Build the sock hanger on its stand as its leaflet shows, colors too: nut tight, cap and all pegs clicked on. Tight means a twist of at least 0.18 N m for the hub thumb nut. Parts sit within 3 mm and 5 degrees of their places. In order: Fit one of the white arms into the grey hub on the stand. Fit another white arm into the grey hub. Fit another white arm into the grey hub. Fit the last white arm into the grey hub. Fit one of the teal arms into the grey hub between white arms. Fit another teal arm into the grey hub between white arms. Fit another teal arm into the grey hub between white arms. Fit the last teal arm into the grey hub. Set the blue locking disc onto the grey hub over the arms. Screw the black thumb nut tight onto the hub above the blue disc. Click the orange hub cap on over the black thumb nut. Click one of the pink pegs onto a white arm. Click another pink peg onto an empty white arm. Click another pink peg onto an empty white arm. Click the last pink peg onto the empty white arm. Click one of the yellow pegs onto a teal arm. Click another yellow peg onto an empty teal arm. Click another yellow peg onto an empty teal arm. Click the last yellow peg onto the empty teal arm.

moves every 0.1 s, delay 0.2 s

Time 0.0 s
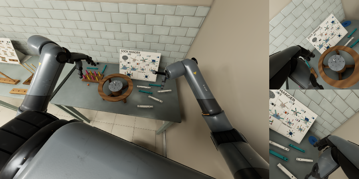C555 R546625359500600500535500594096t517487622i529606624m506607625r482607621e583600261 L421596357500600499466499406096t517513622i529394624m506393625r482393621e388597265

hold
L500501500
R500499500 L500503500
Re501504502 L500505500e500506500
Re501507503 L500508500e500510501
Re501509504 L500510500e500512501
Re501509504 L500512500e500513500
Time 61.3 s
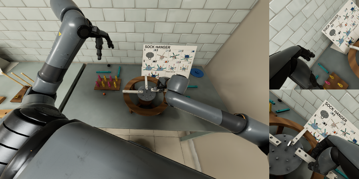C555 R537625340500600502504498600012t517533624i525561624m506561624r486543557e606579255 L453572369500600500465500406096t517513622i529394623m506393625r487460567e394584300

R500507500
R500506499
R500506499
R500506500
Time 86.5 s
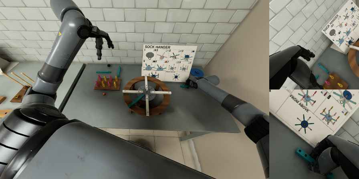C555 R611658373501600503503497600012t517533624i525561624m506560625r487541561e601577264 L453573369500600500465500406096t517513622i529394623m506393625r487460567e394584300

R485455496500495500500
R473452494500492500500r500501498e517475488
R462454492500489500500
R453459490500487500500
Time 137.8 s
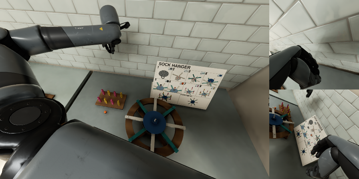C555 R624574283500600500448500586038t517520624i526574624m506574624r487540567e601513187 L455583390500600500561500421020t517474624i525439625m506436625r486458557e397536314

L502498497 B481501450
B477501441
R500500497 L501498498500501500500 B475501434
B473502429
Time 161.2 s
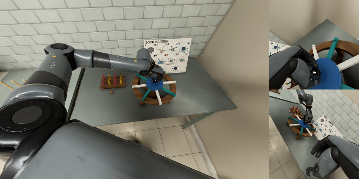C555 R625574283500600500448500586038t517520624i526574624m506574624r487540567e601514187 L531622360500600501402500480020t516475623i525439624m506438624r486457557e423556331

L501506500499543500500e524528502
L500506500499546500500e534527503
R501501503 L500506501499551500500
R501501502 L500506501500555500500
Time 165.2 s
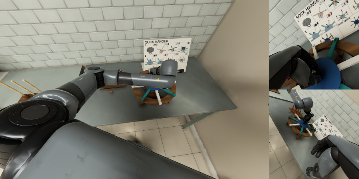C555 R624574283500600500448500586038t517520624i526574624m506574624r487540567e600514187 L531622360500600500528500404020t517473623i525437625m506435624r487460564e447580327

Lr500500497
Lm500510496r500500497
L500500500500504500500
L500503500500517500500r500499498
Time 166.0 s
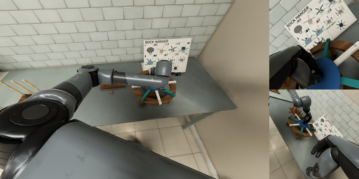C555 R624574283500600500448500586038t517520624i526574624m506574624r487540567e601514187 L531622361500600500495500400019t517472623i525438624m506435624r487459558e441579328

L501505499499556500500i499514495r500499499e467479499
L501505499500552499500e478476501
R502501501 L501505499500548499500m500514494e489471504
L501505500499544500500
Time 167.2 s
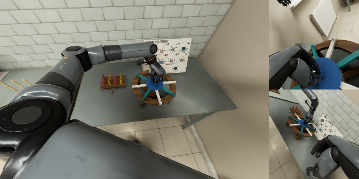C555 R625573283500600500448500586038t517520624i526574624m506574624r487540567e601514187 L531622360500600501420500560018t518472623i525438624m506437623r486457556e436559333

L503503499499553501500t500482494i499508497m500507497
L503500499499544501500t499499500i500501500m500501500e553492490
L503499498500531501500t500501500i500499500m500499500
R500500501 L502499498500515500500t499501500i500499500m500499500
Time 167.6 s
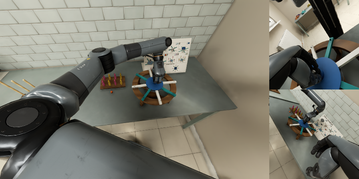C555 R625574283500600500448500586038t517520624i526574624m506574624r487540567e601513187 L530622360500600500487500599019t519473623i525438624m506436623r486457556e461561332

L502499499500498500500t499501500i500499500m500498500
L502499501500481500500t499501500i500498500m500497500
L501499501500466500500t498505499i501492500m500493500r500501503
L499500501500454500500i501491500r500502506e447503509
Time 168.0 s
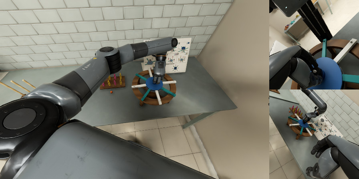C555 R624574283500600500448500586038t517520624i526574624m506574624r487540567e601514187 L530622360500600500499500600025t519476624i525435624m506434624r486457556e468559330

L499500500500446500500t499503500m500496501r500502507
L498500499499443499500t499500500i500498500m500498501r500501506
L499499498499446499500r500500504e444495497
R500500499 L500499498499450499500i500501500r500500503
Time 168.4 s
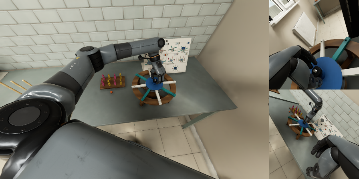C555 R624574283500600500448500586038t517520624i526574624m506574624r487540567e601514186 L531622360499600501434499575037t517481623i526426625m506428624r487460563e448560333

L500500499500453499500
L500501499500457499500
L500501498500460499500e480500494
L501501498500461499500e485525491
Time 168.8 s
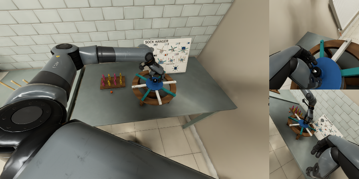C555 R624574283500600500448500586038t517520624i526574624m506574624r487540567e601514187 L530622360499600500400499510036t517480623i526427624m506427625r487460566e428557332

L501501499501457500500e491538490
L500500501501453500500
L501500501501449500500
L501500501501445500500
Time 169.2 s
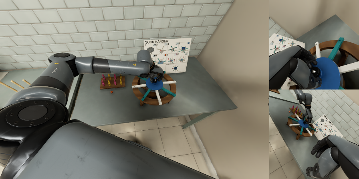C555 R624574283500600500448500586038t517520624i526574624m506574624r487540567e601513186 L531622359499600499414499450036t517480623i526427624m506427625r487460567e422564328

L501500500501443500500
L501500501501443501500m500501500e546520501
L501500502501450501500t500494500i499506500m500507500
L500500502501460501500t500495500m500506500
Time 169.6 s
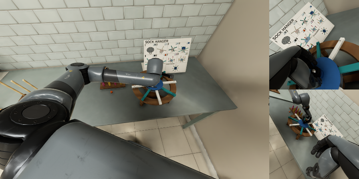C555 R624573283500600500448500586038t517520624i526574624m506574624r487540567e601514187 L531622359501600499478499402036t517480623i526427624m506427625r487460567e431575327

L499500502500474502500m500505500
Lt500497500i500505500m500505500
L499500500501498501500t500502500m500501500
Li500505500
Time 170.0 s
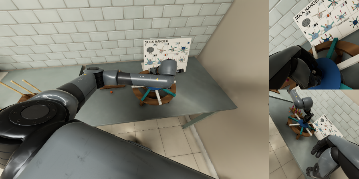C555 R624574283500600500448500586038t517520624i526574624m506574624r487540567e600514186 L531622360500600500528500404026t517476623i525433625m506433625r487460567e446581327

Li500505500m500499499
Lt501492499i500503499m500505498
Lt502482496i499507497m500509497r500500497
Lt501484497
Lt501483496i499508498m500508498r500500497
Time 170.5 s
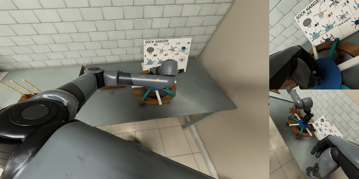C555 R624574283500600500448500586038t517520624i526574624m506574624r487540567e601514186 L531622361500600501528501404024t517477623i525437625m506435624r487460567e447581326

Lt502481494i499509497m500510496r500500497
Lt502478493i499511496m500511495r500500497
Lr500500497
Lr500500497
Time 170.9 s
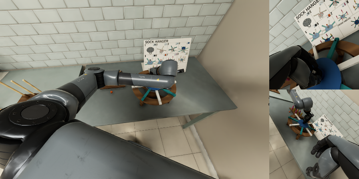C555 R624574283500600500448500586038t517520624i526574624m506574624r487540567e601514186 L531622360500600501528501404021t517474623i525437624m506436624r487460563e447581326

L500502500500510500500i499510497m500510496
L500505499500524500500r500499498e477492503
L500506499499539500500t503476492i499511496m500512495e464486504
L500506499499550500500t503473491i499513496m500514495r500499499e456484502
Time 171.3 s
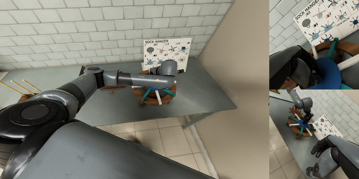C555 R624574283500600500448500586038t517520624i526574624m506574624r487540567e600514187 L531622360500600501523501403020t517474623i525438624m506436624r487460559e446581327

L501506499499555500500t503470489i499515495m500515494r500499499e456483499
R501500501 L501506499499557500500r500499499e462480498
L500506498499554499500r500499499e472478499
L500506499499549499500e485473503
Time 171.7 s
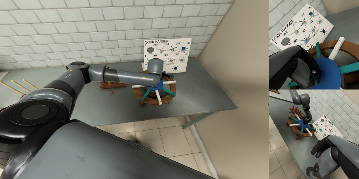C555 R624573283500600500448500586038t517520624i526574624m506574624r487540567e601514187 L531622360499600500456500410019t517474623i525438624m506437624r487458557e430573328

L500506499500546500500e497471506
L500506500500543500500
L500506500499541500500
L500506501499541500500
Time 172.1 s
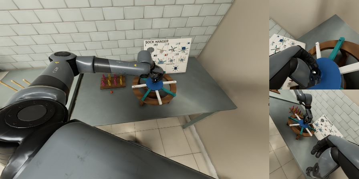C555 R624573283500600500448500586038t517520624i526574624m506574624r487540567e601514187 L531622360499600501406500466019t516474623i525439624m506437624r486457557e423561330

L501506501499543500500
L501506500499546500500e534508506
L501506501499551500500e546507506
L501506501499555500500e557506504
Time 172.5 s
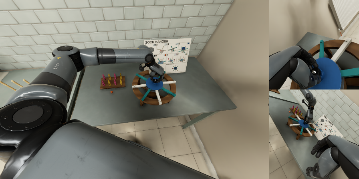C554 R624574283500600500448500586038t517520624i526574624m506574624r487540567e601514187 L531622360500600501404500527019t517474623i525439624m506437624r486457557e430559332

L501506501500556500500e562504500
L502506501500556501500t502475492i499511496m500511495e566500493
L502503500500549501500t500490498i500504499m500505499e559497491
L502500499500538501500t499501500i500501500m500499500
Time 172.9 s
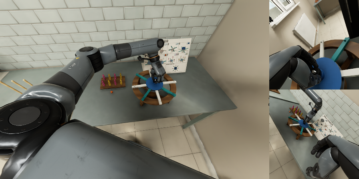C555 R624573283500600500448500586038t517520624i526574624m506574624r487540567e601514187 L530622360501600501451500587019t518474623i525438624m506437624r486457557e451560334

L502499499500523501500t499501500i500499500
L502500499500507500500t499501500i500499500m500498500
L501500501500489500500t499501500i500498500m500498500
L500500502500473500500t499504500i501495500m500494500r500500501
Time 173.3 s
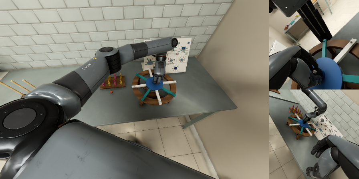C555 R624574283500600500448500586038t517520624i526574624m506574624r487540567e600513186 L530622359500600500506500600023t519476624i525436625m506436624r486457557e469559330

L499500502500459500500t499505499i501492499m500493500r500501505e454503509
R499500501 L499500501500449500500t499503500i501492500r500503506
L499500499499444500500t499500500i500496500m500497500r500502507e437499504
L499499498499444499500r500501505
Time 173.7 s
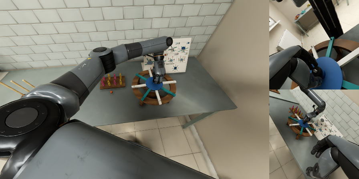C555 R624574283500600500448500586038t517520624i526574624m506574624r487540567e600514186 L530622360500600501470499595032t518480623i526430624m506430624r487458558e458560332

L499499498500447499500i500501500
L499500498500451499500r500500502
L500500499500455499500
L500501499500459499500
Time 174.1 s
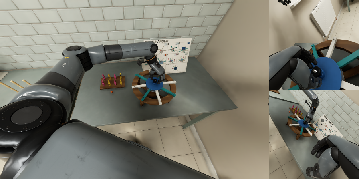C555 R624574283500600500448500586038t517520624i526574624m506574624r487540567e601514186 L530622360498600500410498543036t517480623i526426624m506428624r487460566e434559333

L501500498500461499500e483512493
L501500498500459499500e487534490
L501500500501455499500
L501500500501451499500
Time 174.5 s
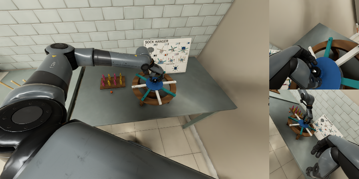C555 R624574283500600500448500586038t517520624i526574624m506574624r487540567e601514187 L530622360499600500402499481036t517480623i526427625m506428624r487460567e423557330

L501500500501447500500
L501500500501444500500
L502499501501443500500
L501500502501445501500t500496500i500503500m500503500
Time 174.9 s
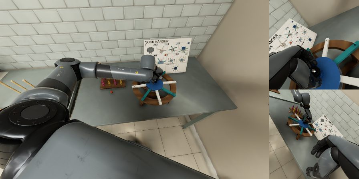C555 R624573283500600500448500586038t517520624i526574624m506574624r487540567e601514186 L531622359500600499439499421036t517480623i526427625m506428624r487460567e425571328

L500500502501454501500t500491500i499509500m500508500
L500500502500467501500t500496500i500504500m500504500e532507498
L499499502500482501500t500496500i500505500m500504500
Lt501501500i500505500m500499500
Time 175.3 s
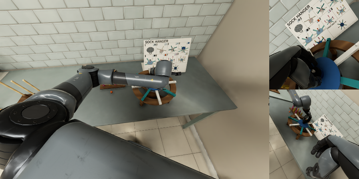C555 R624574283500600500448500586038t517520624i526574624m506574624r487540567e600514186 L531622360501600500513500401028t517476623i526431625m506431624r487460567e442580327

hold
Lt501496499i500501499m500501500
Lt501482496i500506498m500508498r500500498
Lt502473492i499510497m500512496r500500497
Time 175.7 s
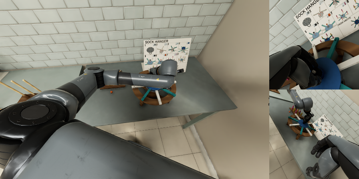C555 R624574283500600500448500586038t517520624i526574624m506574624r487540567e601514186 L531622360500600500529500404026t517477624i525436625m506432624r487460567e447581327

Li499511496r500500497
Lt504475491i499512496m500510496r500500497
Lt503478493i499511497m500509497r500500497
Lt504475492i499512496m500510496r500500497
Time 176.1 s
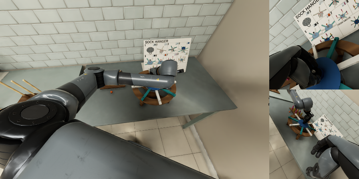C555 R624574283500600500448500586038t517520624i526574624m506574624r487540567e601514187 L531622360500600500528500404021t516473623i525436624m506435624r487460564e447581327

Lt504472490i499514495m500512495r500500497
Lr500500497
L500501500500504500500
L500504500500517500500t505471489i499514495r500499498
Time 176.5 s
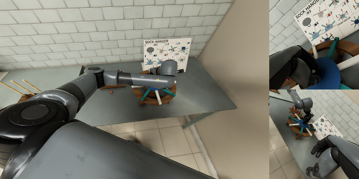C555 R624574283500600500448500586038t517520624i526574624m506574624r487540567e601514187 L531622360500600500528500404020t515473623i525436624m506435624r487460560e447581327

L500506500500532500500t505469488i499515495m500513495
L500506500500545500500r500499499e460487502
R500501501 L501506500500553500500r500498499e456482501
R501501501 L502506499499556500500e460480499
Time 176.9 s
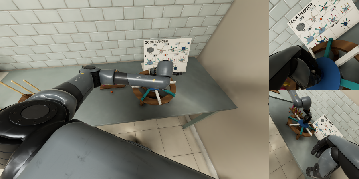C555 R624574283500600500448500586038t517520624i526574624m506574624r487540567e601514187 L531622361500600500504500400020t516472623i525436624m506436624r487459557e441579328

L502506499499556500500e468478499
L502506499499552500500e479476501
L502506499499548499500e491471505
L502506499499545499500
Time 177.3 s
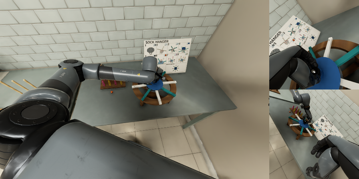C555 R625574283500600500448500586038t517520624i526574624m506574624r487540567e601514187 L531623360499600500430500428020t516473623i525436624m506436624r486457556e425570328

L502506500499542500500
L502506500499541500500
L502506500499542500500
L502505499499544500500e530507506
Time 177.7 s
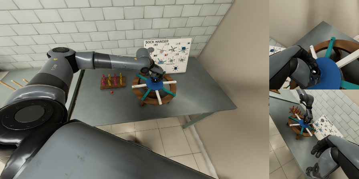C555 R625573283500600500448500586038t517520624i526574624m506574624r487540567e601514187 L531623360499600501401499488020t516473623i525437624m506437623r486457556e424558331

L502505499499548500500e539507506
L502505499500553500500e550508505
R501501502 L502505499500556500500e558507501
L502506499499557500500e566501497
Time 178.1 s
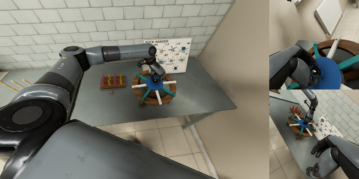C555 R625573283500600500448500586038t517520624i526574624m506574624r487540567e601513187 L531623360500600501414499552019t517473623i525436624m506437623r486457556e436560333

L502504499499553501500t501482495i499508498m500506498e564497492
R502501501 L502501498500545501500t500498500i500501500m500501500e551496490
L502499497500531501500t500501500i500499500m500499500
L502499498499515501500t499501500m500498500
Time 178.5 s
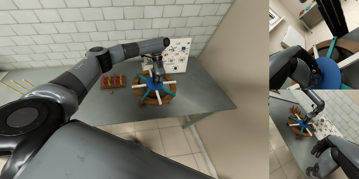C555 R624574283500600500448500586038t517520624i526574624m506574624r487540567e601514187 L530623360501600500479500598020t518473623i525436624m506437623r486457556e461560332

L501499499500498500500t499501500i500498500m500497500
L500499500500481500500t499501500i500498500m500497500
L499500502500466500500t499505499i501494500m500494500r500501503e465503509
L499500501500453500500m500494501r500502506
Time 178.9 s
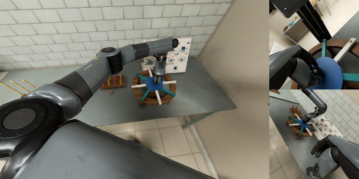C555 R624574283500600500448500586038t517520624i526574624m506574624r487540567e600514186 L530622359500600500503500600025t518477624i525434625m506435624r486457556e468559330

L499500500500446500500t499502500m500495501r500503507e436501506
L499499499499444499500i500498500r500501506
L499500498499445499500r500500504
L499500498499450499500m500499500e454489495
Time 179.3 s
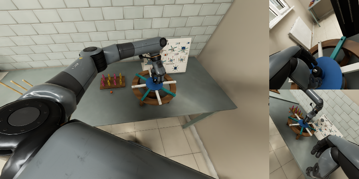C555 R624574283500600500448500586038t517520624i526574624m506574624r487540567e601514186 L531622360499600501442498582036t517481623i526428625m506428624r487460562e448560333

L500500498500453499500
L500501499500457499500r500500501
L501501498500460499500e478503493
L501500498500461499500e485528491
